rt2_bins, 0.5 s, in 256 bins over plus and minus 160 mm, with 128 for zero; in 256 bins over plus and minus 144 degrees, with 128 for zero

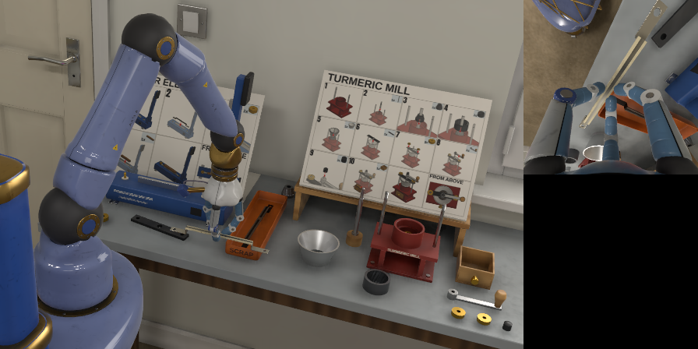R 420 -151 71, 1 2 -100, 100 4 1, 14, tips 0 -18 147, 12 7 146, -10 7 146. Base. Camera -833 -613 947, 84 25 -47, 33 -94 9

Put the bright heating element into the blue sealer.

0 169 208 141 128 129 128 235 128 128 128 128 128 128 128 128 128 128 128 128
